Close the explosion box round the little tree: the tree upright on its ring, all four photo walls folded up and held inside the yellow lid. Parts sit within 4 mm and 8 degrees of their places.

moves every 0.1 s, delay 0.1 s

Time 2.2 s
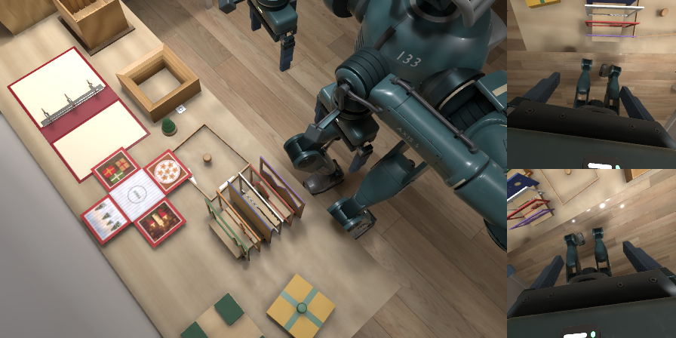C566 R507676397499600500452500588110e494634470 L538681344501600500452501588110e592638293

hold
R494498493
R485495483
R476493472
R469491464e498497466
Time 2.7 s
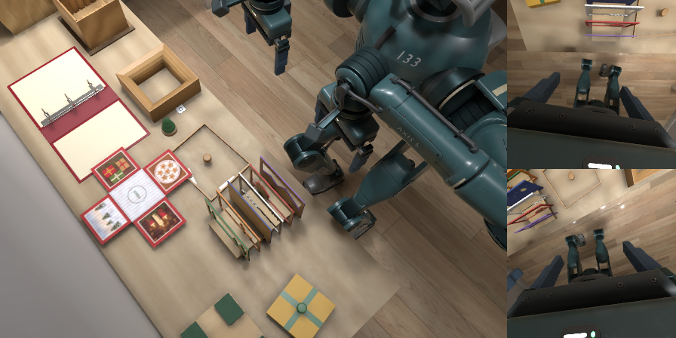C566 R501674390500600500452500588110e493634464 L538681344501600500452501588110e592638293

R469491465
R475492472
R485495483
R494498493
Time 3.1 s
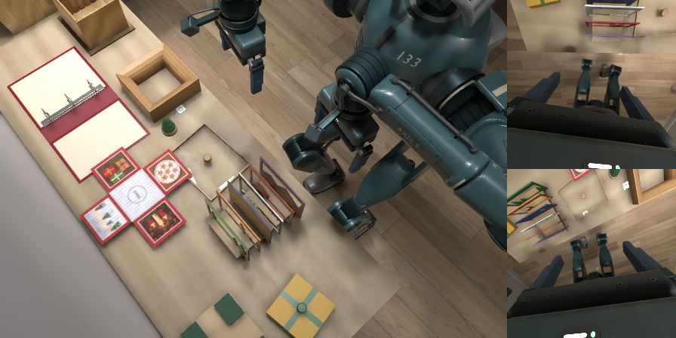C566 R491671379500600500452500588110e493633454 L538681344501600500452501588110e592638293

hold
R500500500
hold
B502498501
B506494503
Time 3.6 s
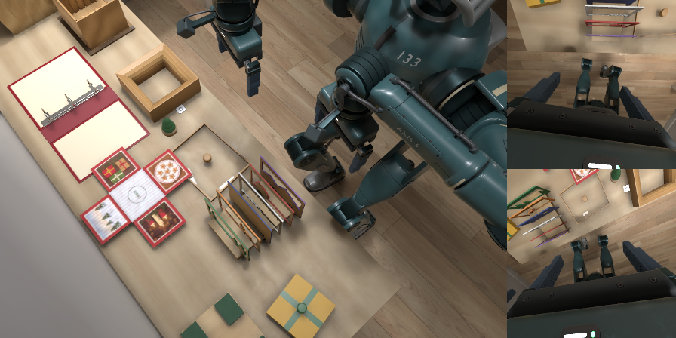C566 R491671378499600500452500588110e493633452 L538681344501600500452500588110e592638293

B513489506
B520483508
B526478511
B531473513
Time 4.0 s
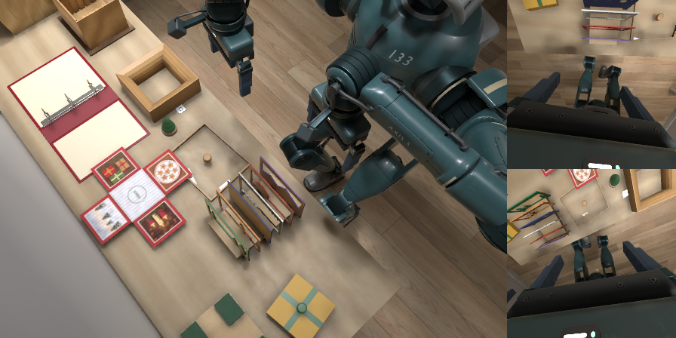C566 R484671378499600500450499587110e482633451 L532681345500600500450500587110e585638295

B536469515
B539467517
B542465518
B543464519
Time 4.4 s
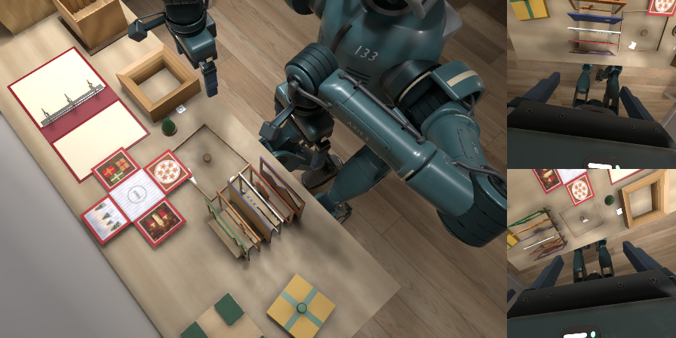C566 R468671377499600500447500585110e466633451 L518681346501600500447500585110e574638298

B543463519
B542464518
B540466517
B537469516
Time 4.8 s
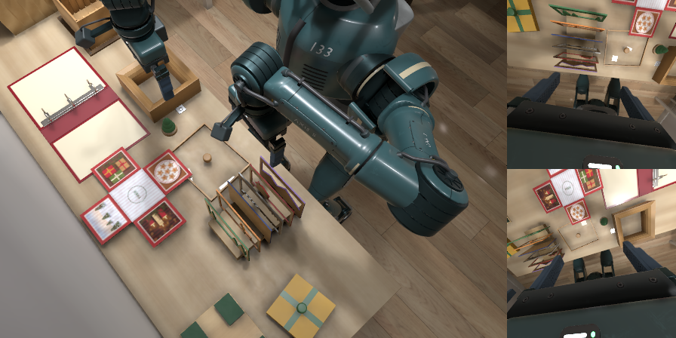C566 R444671374499600500442500581110e435633447 L496681346501600500442500581110e553638302

B532473514
B527477512
B522481509
B516486507
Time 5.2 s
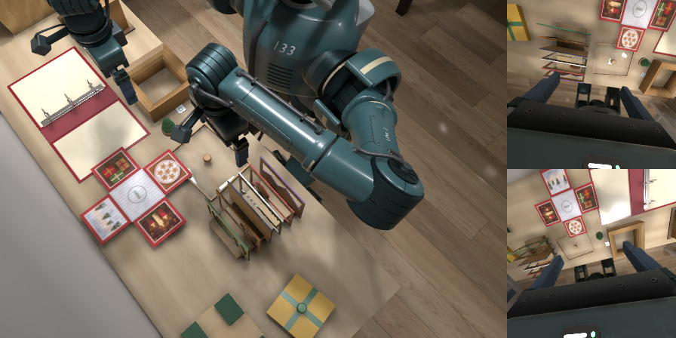C566 R429671372499600500439500579110e418633444 L481681346501600500439501579110e542638303

B509492504
hold
hold
hold
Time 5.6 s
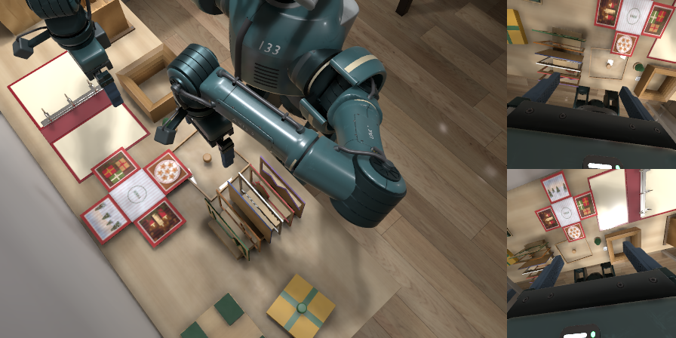C566 R425671371499600500438500578110e415633444 L478681345501600500438501578110e540638304

hold
hold
L495509509501506502480
L489519518503514503467
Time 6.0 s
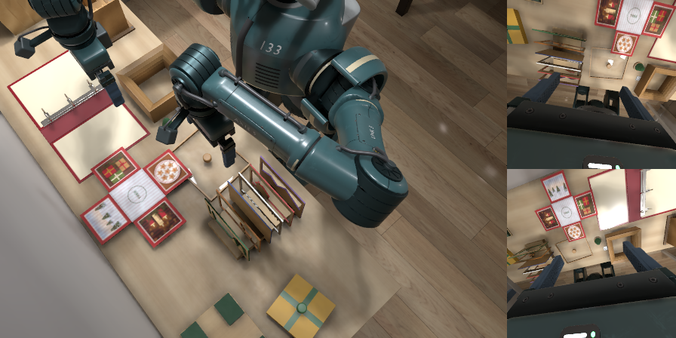C566 R425671371499600500438500578110e415633444 L478681346500600500438500579110e539639304

L482530528504522505500
L477537534504526506468
L474540537502530507500
L472540536501531506481e459513507
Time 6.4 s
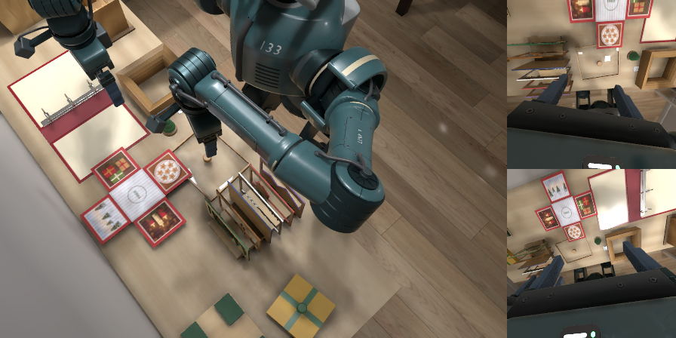C566 R425671371499600500438500578110e415633444 L470694358494600506467492594074e526644303

L470540535500532505500
L469539533498531503500
L469539532496530502500
L469539533495528500500
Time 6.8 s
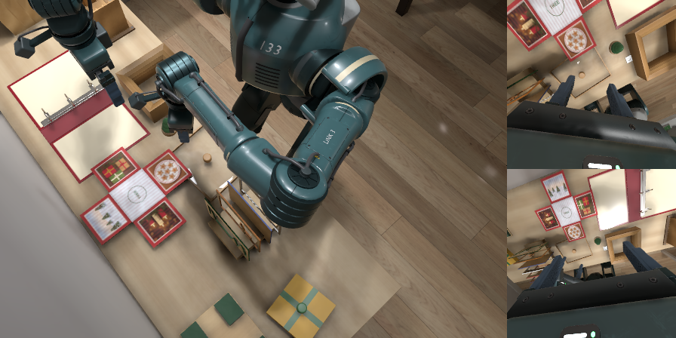C566 R425671371499600500438500578110e415633444 L459709371492599509507492599060e511649307

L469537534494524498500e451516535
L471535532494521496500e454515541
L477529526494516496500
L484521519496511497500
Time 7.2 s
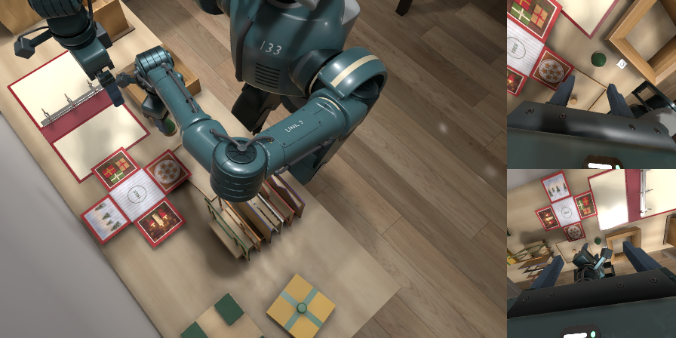C566 R425671371499600500438500578110e415633444 L445726386498600503545498589060e487658325

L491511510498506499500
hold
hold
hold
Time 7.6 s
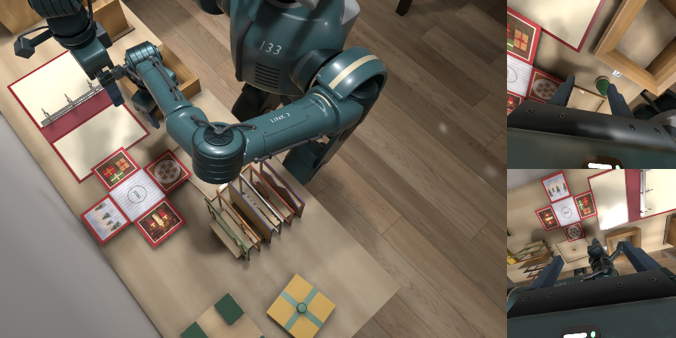C566 R425671371499600500438500578110e415633444 L442730390500600500552500585060e484660328

L513499505500507500500
L525498511500515500500
L530498513500518501500
L527498511500516500500
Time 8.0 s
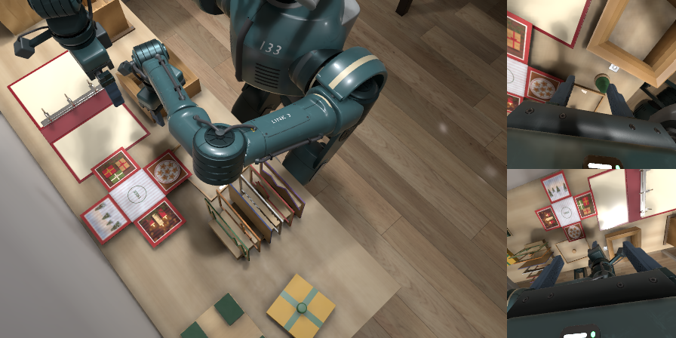C566 R425671371499600500438500578110e415633444 L447730392500600500560500580060e485660328

L517499506500510500500
hold
hold
hold
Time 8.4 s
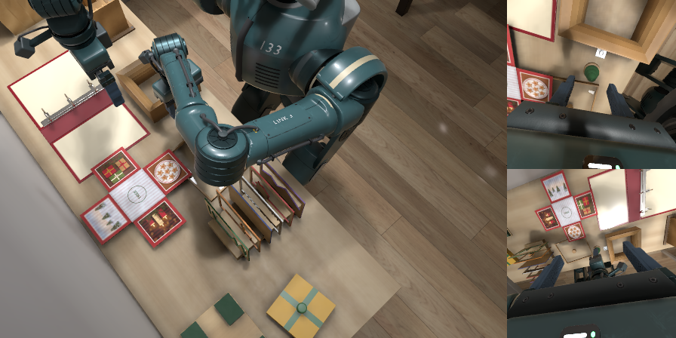C566 R425671371499600500438500578110e415633444 L455729395499600500572501570060e485659327

L500509500e498501503
L500519501500500499500
L500525501
L500526500
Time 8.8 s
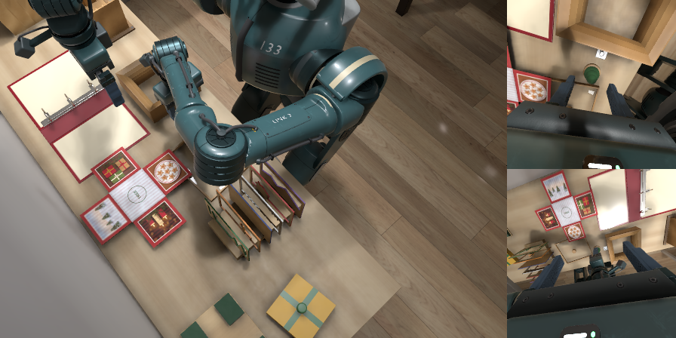C566 R425671371499600500438500578110e415633444 L455734395500600500572500570060e484662328

L500524499
L500520500
L500517500
L500514500
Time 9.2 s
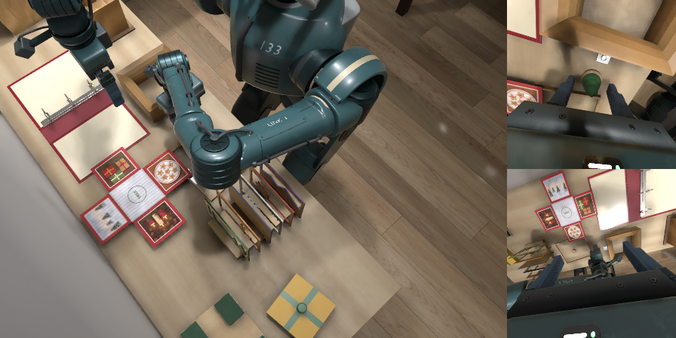C566 R425671371499600500438500578110e415633444 L455744395500600500572500570060e482667328

L500508500
L500503500
hold
L501500500500500500476
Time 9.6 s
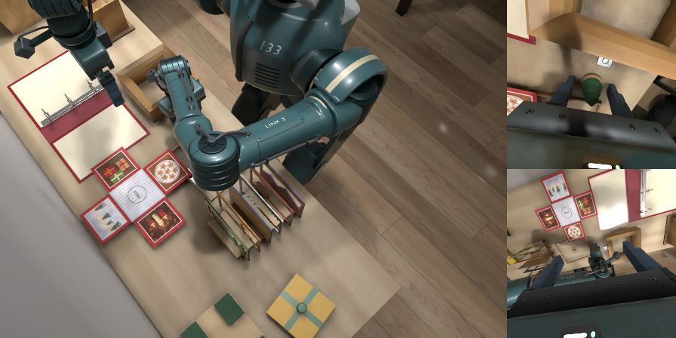C566 R425671371499600500438500578110e415633444 L455747395500600500572500570060e482668328

hold
hold
hold
hold
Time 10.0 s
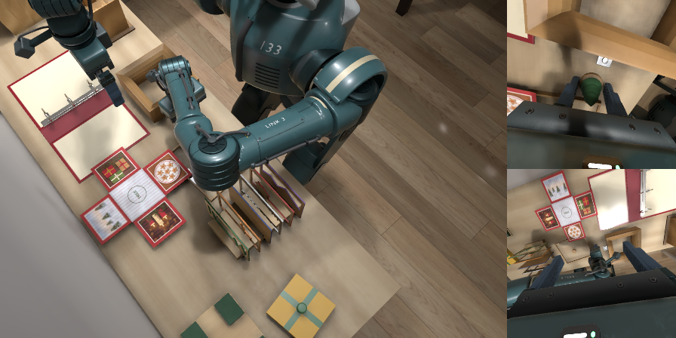C566 R425671371499600500438500578110e415633444 L455747395500600500572500570041e482668328

hold
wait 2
R497494500495508504500 L498485499
R493489500489516508500 L496471495501500500500e507484495
R490487501484522509500 L486466483503501500500e514485484
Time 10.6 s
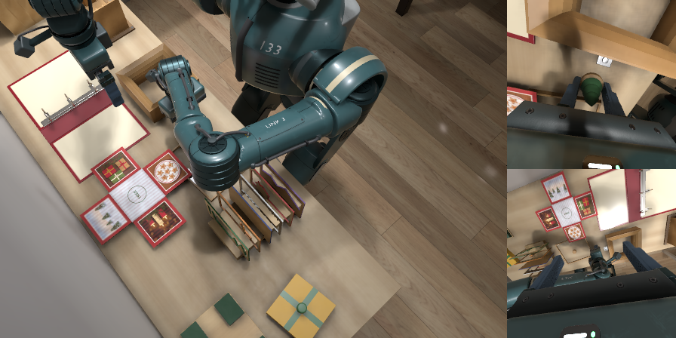C566 R424670371496600495444501583110e415632447 L454743395500600500572500570040e483665327

R488491501482524509500 L477471468505501500500e520494474
R485500500482525508500 L471483453505501500500e522502471
R483510500482526506500 L470495445e520505475
R481523500482526503500 L471500443
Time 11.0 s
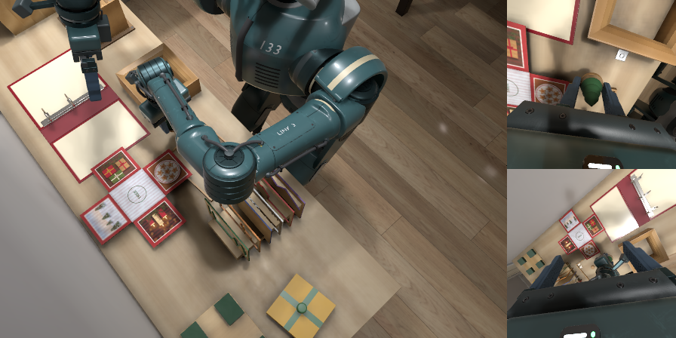C566 R420667371480595477470517594110e416630456 L446733383500600506573496569040e490663319

R479535500482527502500 L470501442499501500500
R483546498483527500500 L471502441498501500500
R489552496483526499500 L473503442496501500500
R496555494485523498500e492511494 L478503450495501500500e501501499
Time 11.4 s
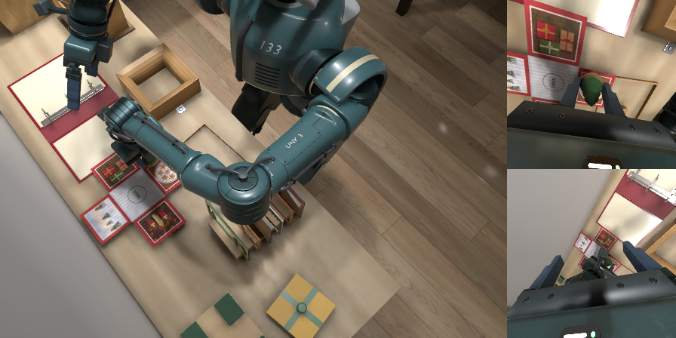C566 R412680371466587463505541591110e413634464 L434734358501600506573495568040e495667312

R502556493487521497500e492510484 L484503463495502500500
R505556491487520496500e491513476 L491501480496501501500
R506556491487519496500
R506556492487518496500
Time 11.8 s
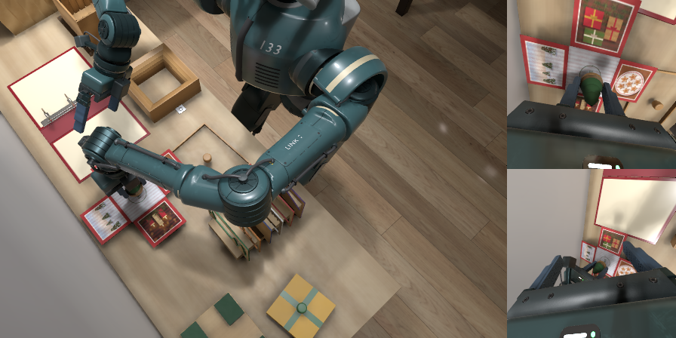C566 R412707367457580458536558573110e408642455 L427735342500600500574500567040e496668312

R506553492488517497500 L500500501
R505543493490514497500
R504531495492510498500
R501516498495506499500
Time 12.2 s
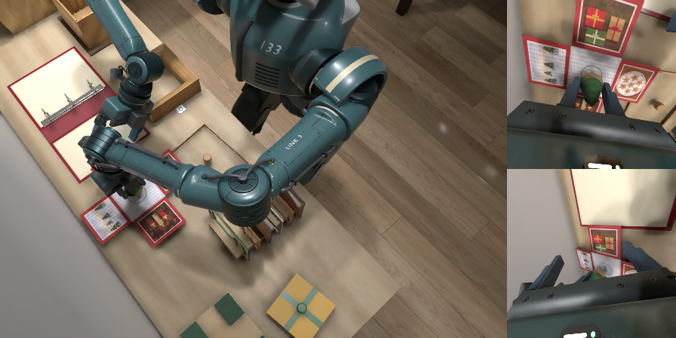C566 R415726364452576456552565555110e404651446 L427735342500600500574500567040e496668312

hold
L500500500
hold
L500501500
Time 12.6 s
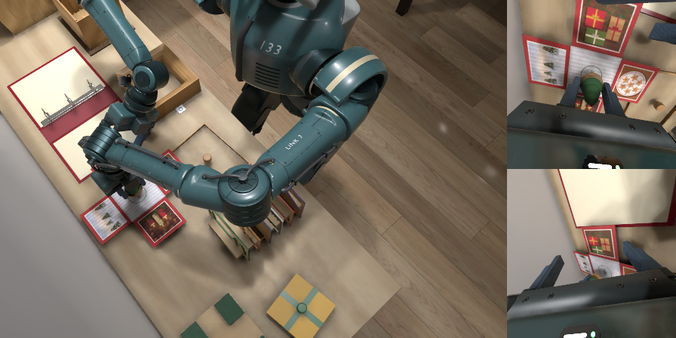C566 R415730364450574455555567549110e404655443 L427735342500600500574500567040e496668312

L500507500
L500514500
L500516500
L500514500
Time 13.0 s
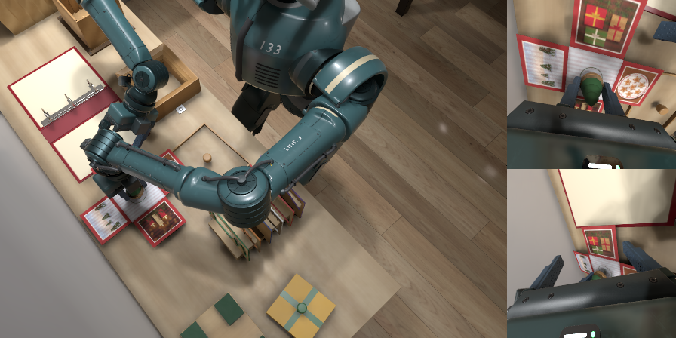C566 R415730364450574455555567549110e404655443 L427739342500600500574500567040e495670312

L500512500
L500510500
hold
L500502500
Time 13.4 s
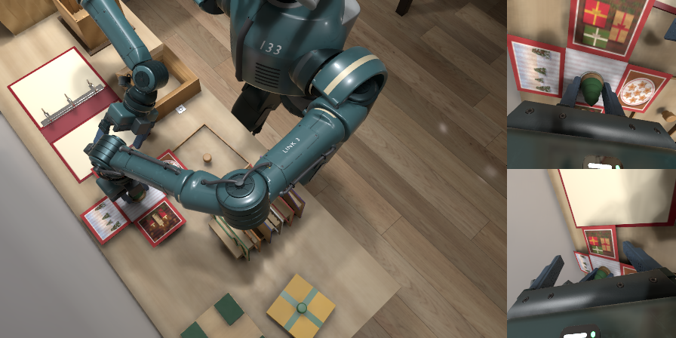C566 R415730364450574455555567549110e404655443 L427743342500600500574500567040e495672312

hold
hold
L500501500500500500518
hold
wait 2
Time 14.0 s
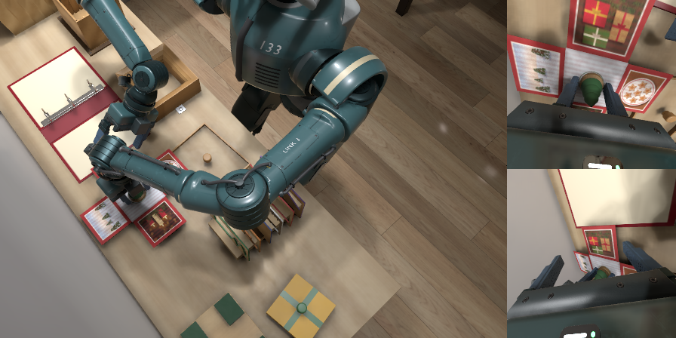C566 R415730364450574455555567549110e404655443 L427743342500600500574500567056e495672312

hold
hold
L499500500503500503500
L498500501509501508500
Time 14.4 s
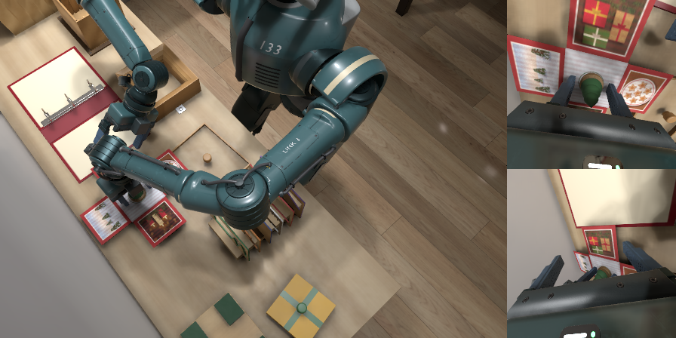C566 R415730364450574455555567549110e404655443 L427743342500600500574500567058e495672312

L498499501514501512500
L498498502517500514500
L498498502517500515497e530513479
L498498502516500515497
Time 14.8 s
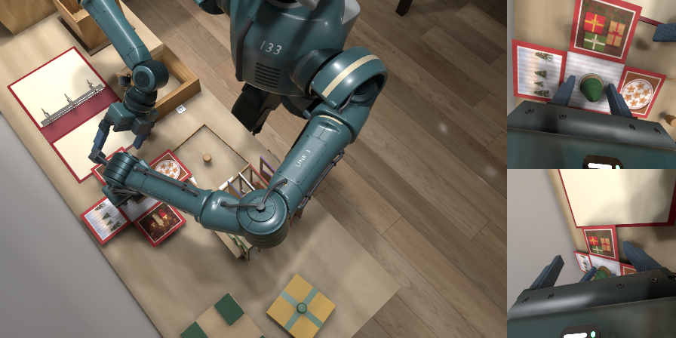C566 R415730364450574455555567549110e404655444 L426743343480595523575500566057e507678303

L499500501513500511500
L499505501507500506500
L499506501
L500507501
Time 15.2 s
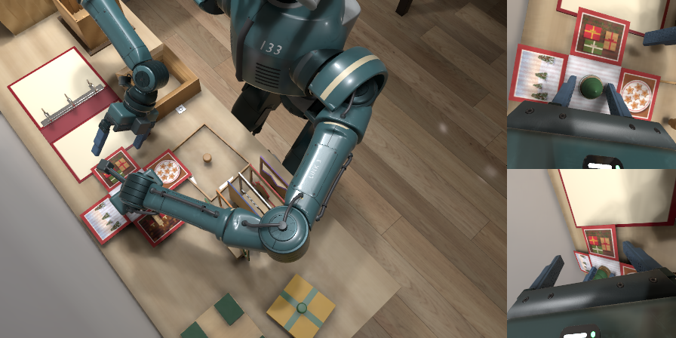C566 R415729364450574455555567549110e404655444 L426742343469589534575500567055e513682300

hold
hold
R497507494500499500500e501501495
R494513489500498500500
R493516490
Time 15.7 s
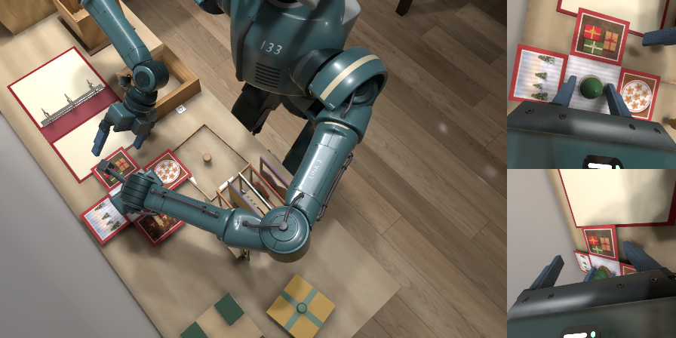C566 R415731362450574455555567550110e404656442 L426742343469589534575500567055e513683300

R495514495
R495509496
R493503494
R494500494
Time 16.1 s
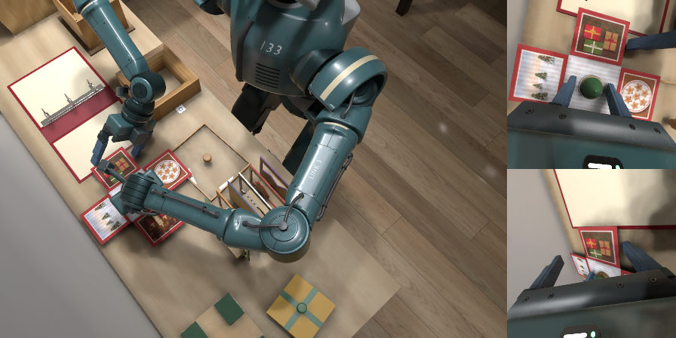C566 R413736360451574454554567550110e403659440 L426742343469589534575500567055e513683300

R496499496500500499500
R497496499
R497491500499499499500
R498486500
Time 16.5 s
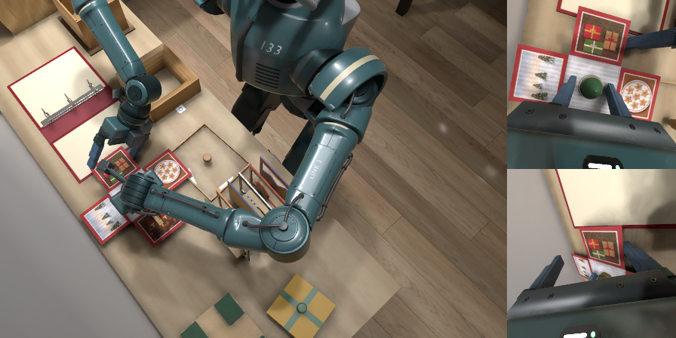C566 R411735359452575454555567551110e403658441 L426742343469589534574500567055e513683300

R500482498499498499500
R504478494498498499500e504486504
R508478490498498499500
R512483485498498499500
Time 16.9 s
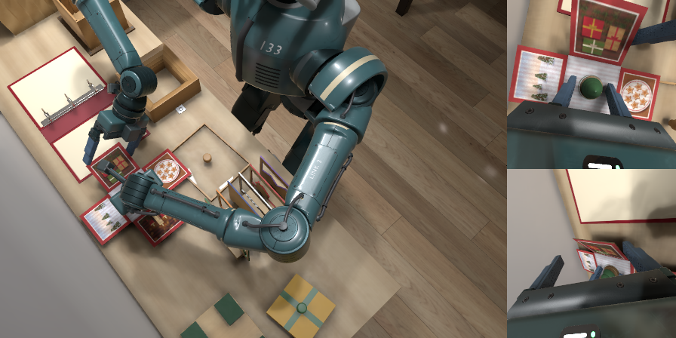C566 R412727357454574452555567550110e404653443 L425742343469589534574500567055e513683300

R514491481499498499500
R513498481499498499500
R511502484499499499500
R506503490
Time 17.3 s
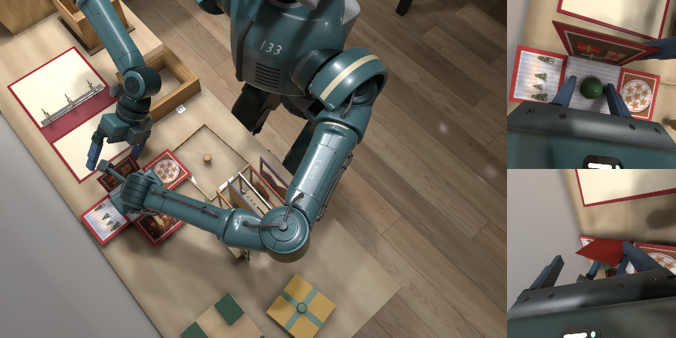C566 R418723350456574449554567551110e406652437 L425742343469589534574500567055e513683300

R503502496
R497500503
R493499508
R489500512501501500500e497497513
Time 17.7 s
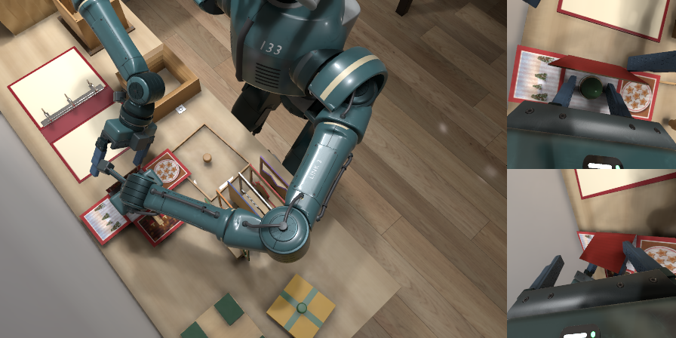C566 R418724349457574449554567551110e406653438 L425742343469589534574500567055e513683300

R487503515e498498513
R487505515501502501500
R491505515501501501500 L501505500
R499501516501501501500 L503495498
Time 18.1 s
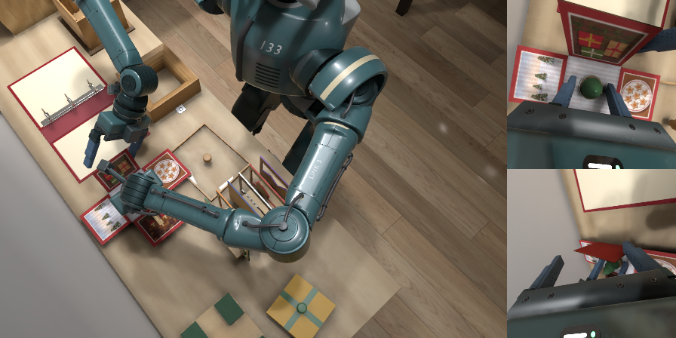C566 R413725355455574451555567550110e404652443 L425742343469589534574500567055e513683300

R506496516501501500481 L505484496499500499509
R512492511503500494500 L508476492497499500500
R514491505505498486473 L512477488493498500518
R513495496505496479500 L515485486484496499500
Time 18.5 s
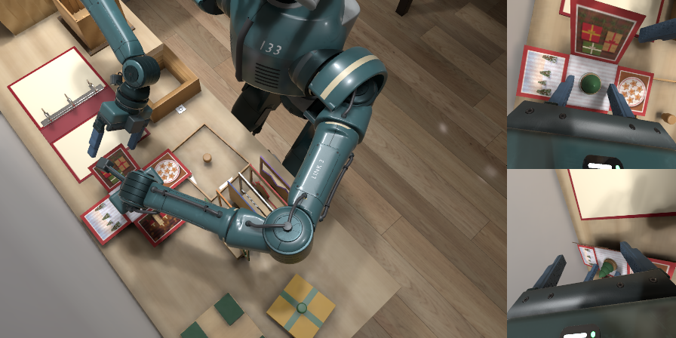C566 R416723361459578453558562553092e404650448 L428736341469590531574502567068e516678298

R513500488504495474478 L518494486476494498515
R511505483503494472500 L519498486471492498500e497467505
R509507480503494472486 L520498485470491498516
R508508479502494472500 L520496485470491499500
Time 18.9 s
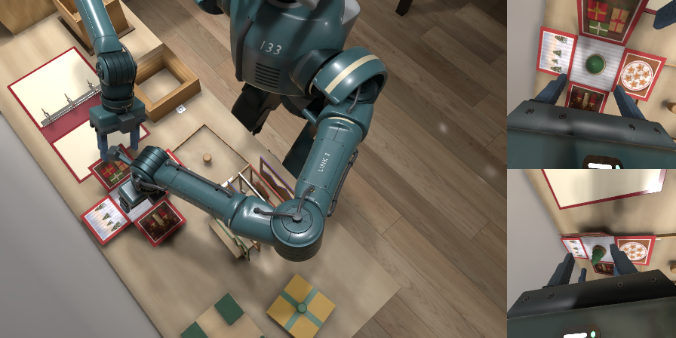C566 R421723356493590457572534561062e402657449 L436733335470595496568524569092e516665300

R507509479500494473500 L520496486471492500514
R505514478498494474500 L520495486471492501500
R504519479497495478500 L519494486471492501500
R505521482498497486500 L516494488475493501500
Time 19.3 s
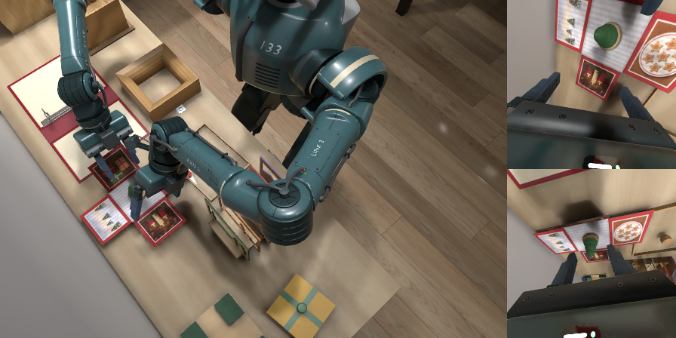C566 R423728347531586459574505567056e400672443 L444731329473584453560553560110e509658305

R506519487499499494500 L514495491480494501500e481491516
R505512493 L508497495489497501500
L503499499496499500500
hold
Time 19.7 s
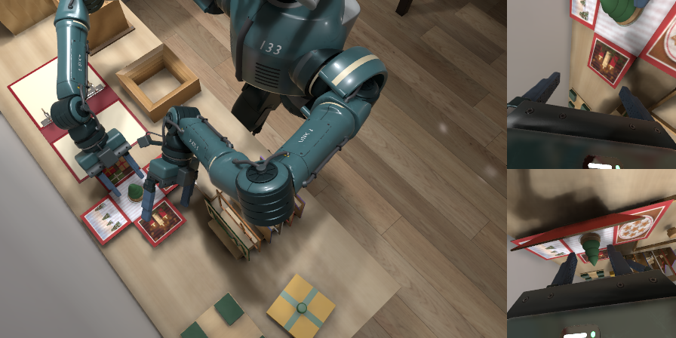C566 R426735342539582458573499568056e400677440 L449729326475570433555567550110e504656309

hold
hold
hold
R504508496 L500508499500499500500
R507516492 L499515497500498499500
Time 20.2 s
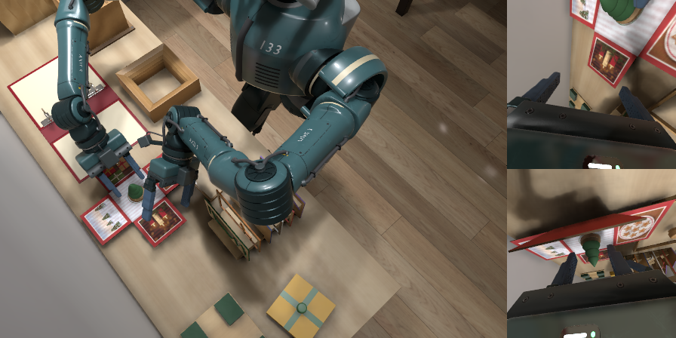C566 R425735342539582458573500568056e400677440 L449729326476570433555567550110e503656309

R508520490 L498518497500498499500
R506517492499500500500 L497514497
R504512496e501502494 L495508496
R502507499e501500497 L494503494
